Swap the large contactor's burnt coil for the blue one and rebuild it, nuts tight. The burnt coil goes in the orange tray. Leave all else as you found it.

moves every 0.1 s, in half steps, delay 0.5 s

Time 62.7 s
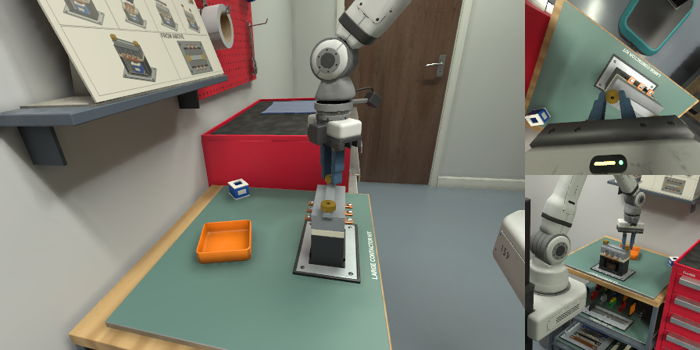C524 R531564382500600500548500412023e591443347

R502500501500378500500
R500500500499386502500
R500500500498424499500
hold
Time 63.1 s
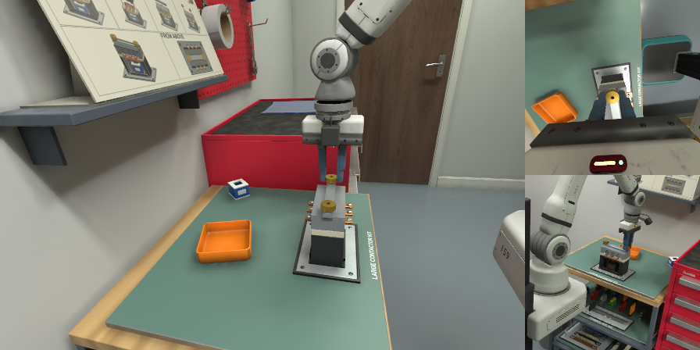C524 R531564382500600500597500477023e591443347

R500500500500494500500
hold
hold
R500500500500500500511
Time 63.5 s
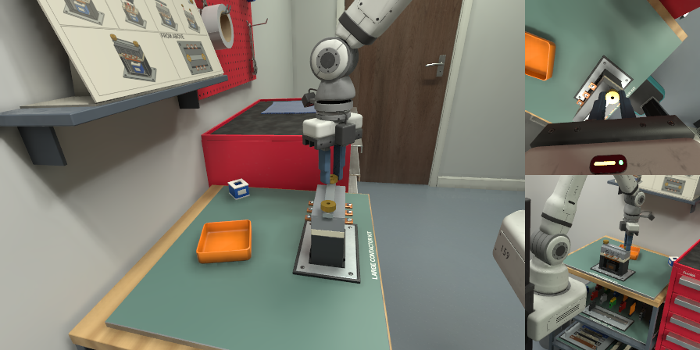C524 R531564382500600500585500553023e591443347

hold
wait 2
R502500501500508500500
R502500501500546500500
R500498500500590500500
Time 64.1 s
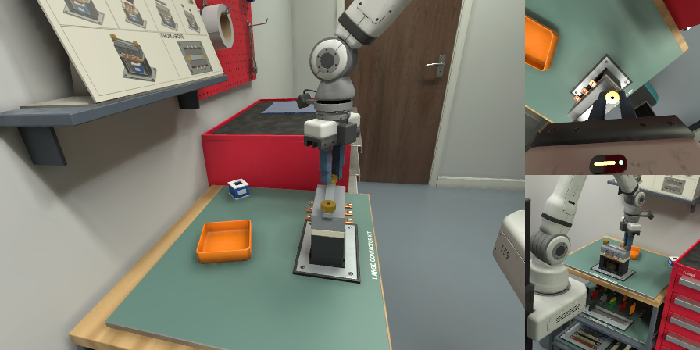C524 R531564382500600500581500559023e591443347

R500498500500616500500
R500500500500622500500
R500500500501622498500
R500500500501622498500
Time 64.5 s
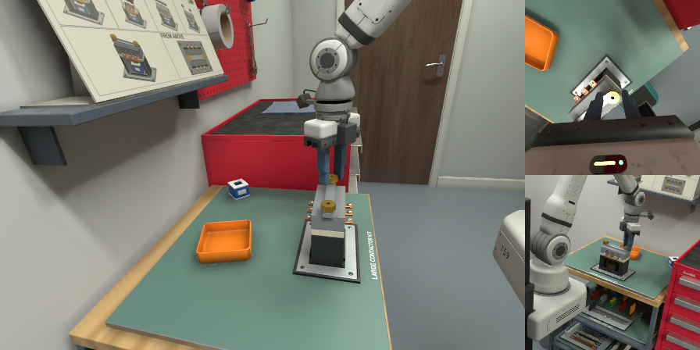C524 R531564382500600500582500557034e591443347

R500500500501622498500
R500500500500622500500
R500500500501622498500
R500500500501622498500
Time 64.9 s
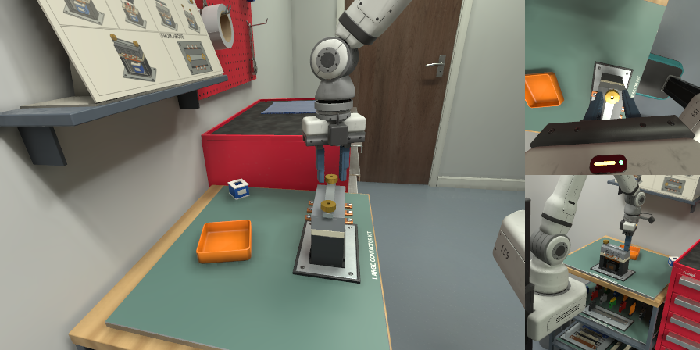C524 R531564382500600500600500491034e591443347

R500500500501620498500
R500498500502620501500
R500498500500622500500
R501500498500622500500
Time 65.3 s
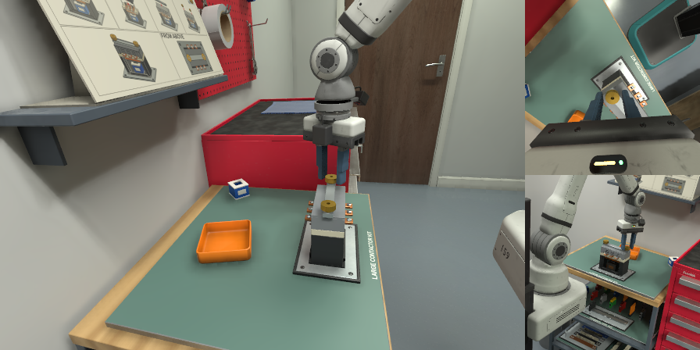C524 R531564382500600500560500420034e591443347

R500500500501622498500
R500500500501622498500
R500500500500622500500
R500500500500622500500
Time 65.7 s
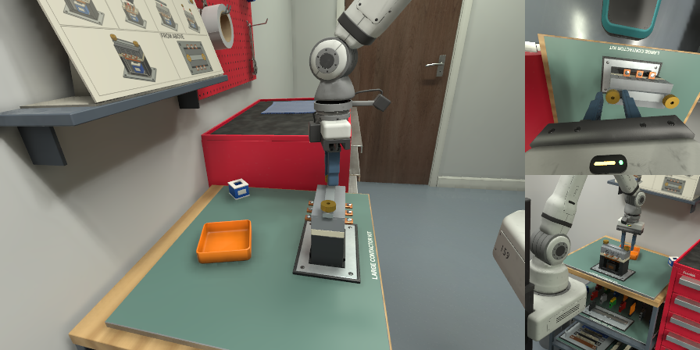C524 R531564382500600500482500402034e591443347

R500500500500622500500
R500498500501622498500
R502500501501622498500
R500500500501622498500
